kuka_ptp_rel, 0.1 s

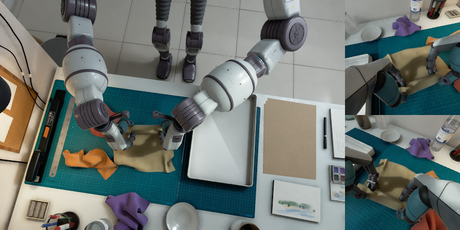R joints 50 20 -31 78 43 -89 26, 710 -112 40, -52 22 -82, 85 12 -51, 24, tips 22 35 153, 30 77 154, 6 82 155. L joints 58 26 -56 84 51 -78 61, 692 18 41, -45 -35 -82, -85 -12 52, 17, tips 22 -39 152, 30 -75 154, 6 -78 154. Torso joints 529. Base. Camera 924 79 1038, -29 -3 -96, -14 99 1

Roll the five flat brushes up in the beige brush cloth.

R: PTP_REL {A1 1.47, A2 -0.81, A3 -0.33, A4 -2.77, A5 0.70, A6 -2.02, A7 -0.19}
R: GRIP(8.4)
L: PTP_REL {A1 0.70, A2 -0.84, A3 0.42, A4 -2.33, A5 2.33, A6 -1.68, A7 -1.19}
L: GRIP(13.3)
